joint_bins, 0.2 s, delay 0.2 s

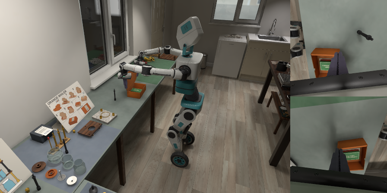R joints 95 18 -107 48 -57 69 -53, 638 -98 146, 6 38 -92, -97 23 3, 2. L joints 99 28 -110 55 -64 76 -52, 618 214 146, 3 -20 -98, 96 27 -2, 2. Torso joints 355. Base. Camera -216 1752 1064, 32 -80 -51, -93 -38 1

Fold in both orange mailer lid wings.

137 137 118 158 116 108 174 0 134 135 123 150 121 118 167 1 128 128 128 128
